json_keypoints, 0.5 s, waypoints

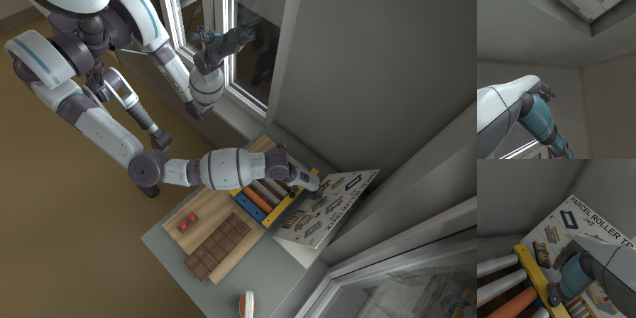R 978 156 899, 9 4 -99, 90 43 10, 35, tips 26 29 154, 30 85 155, 5 85 155. L 584 127 1449, 18 -66 73, -78 -55 -30, 119, tips 21 14 152, 30 -130 154, 6 -130 154. Base. Camera 1028 -363 1937, -29 40 -87, 78 62 2
{"right": {"points": [967.3, 150.6, 1018.7, 953.5, 144.2, 896.5, 1003.1, 167.6, 902.1], "thumb": [25.9, 29.2, 153.5], "index": [29.6, 84.8, 154.7], "middle": [5.4, 84.7, 155.0]}, "left": {"points": [561.8, 205.8, 1361.5, 530.0, 88.6, 1428.4, 637.9, 165.5, 1470.2], "thumb": [21.4, 13.5, 151.9], "index": [29.9, -129.6, 153.6], "middle": [5.8, -130.1, 154.5]}, "base": [0.0, 0.0, 0.000]}

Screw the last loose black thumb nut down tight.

{"right": {"points": [967.7, 111.1, 1017.9, 956.4, 105.4, 895.8, 1002.7, 127.3, 901.4], "thumb": [17.0, 32.6, 152.5], "index": [29.5, 84.7, 154.7]}, "left": {"points": [562.6, 205.1, 1361.4, 530.8, 87.8, 1428.1, 638.7, 164.7, 1470.0], "thumb": [21.3, 13.5, 151.9], "index": [29.9, -129.5, 153.6], "middle": [5.8, -130.0, 154.5]}, "base": [0.1, -0.2, -0.001]}
